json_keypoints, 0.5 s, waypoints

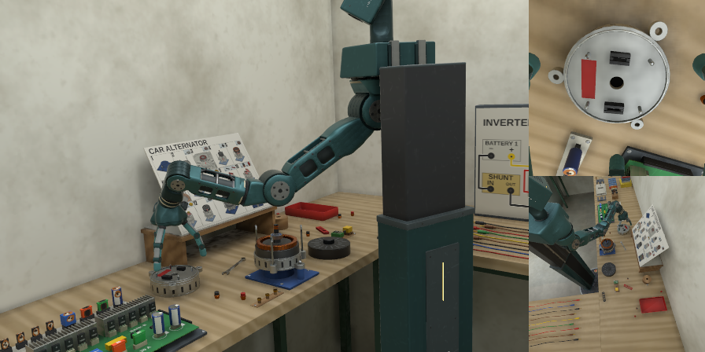R 294 540 95, 0 0 -100, -98 -22 0, 148, tips 0 -85 153, 73 42 152, -73 42 153. Base. Camera -1051 967 552, 86 -47 -18, -49 -87 -6
{"arm": {"points": [294.4, 539.5, 215.2, 376.4, 557.9, 95.3, 212.6, 521.7, 95.1], "thumb": [0.0, -84.7, 152.7], "index": [72.6, 41.9, 152.2], "middle": [-73.4, 42.4, 152.7]}, "base": [0.0, 0.0, 0.000]}

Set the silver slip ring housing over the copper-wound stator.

{"arm": {"points": [295.1, 538.3, 150.7, 377.0, 556.6, 30.7, 213.1, 520.4, 30.6], "thumb": [0.0, -85.3, 152.5], "index": [72.7, 42.1, 152.1], "middle": [-73.4, 42.1, 152.8]}, "base": [0.0, 0.0, 0.001]}
